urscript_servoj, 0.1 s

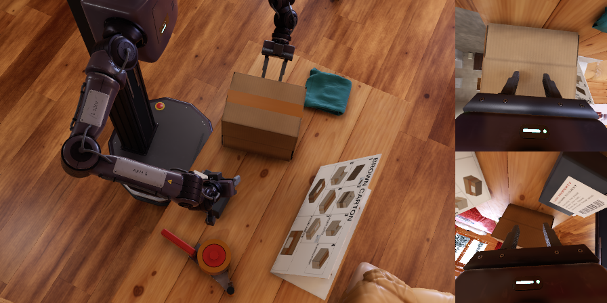R joints 40 88 -59 97 -50 34 -2, 437 -358 180, 21 65 -73, -92 -13 -37, 50. L joints 65 55 -99 94 -22 33 45, 470 76 138, 3 -88 -48, 100 3 -1, 50. Torso joints 793. Base. Camera 593 -910 1624, -12 40 -91, 96 28 0
servoj([0.6983, 1.5335, -1.0375, 1.6906, -0.8732, 0.5984, -0.0331]) # right
rq_move(139) # right
servoj([1.1407, 0.9654, -1.7291, 1.6372, -0.3760, 0.5767, 0.7773]) # left
rq_move(139) # left
set_torso([0.793])
set_base([0.000, 0.000, 0.0000])

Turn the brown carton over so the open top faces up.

servoj([0.9396, 1.4106, -1.1916, 1.6505, -0.9634, 0.6758, 0.1399]) # right
servoj([1.1410, 0.9662, -1.7289, 1.6385, -0.3760, 0.5763, 0.7775]) # left
set_base([0.000, 0.000, -0.0001])
